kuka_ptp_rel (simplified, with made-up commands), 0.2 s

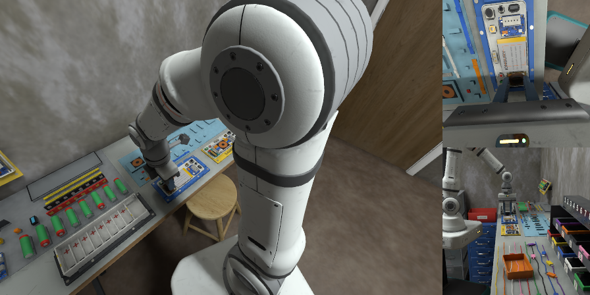R joints -26 3 132 0 45 94, 370 153 36, 1 0 -100, -92 -39 0, 28. Torso joints 349. Camera -3 120 557, 63 -26 -73, -38 -92 0

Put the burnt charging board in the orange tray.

PTP_REL {A1 -0.04, A2 0.70, A3 0.78, A4 0.00, A5 -1.48, A6 0.04}
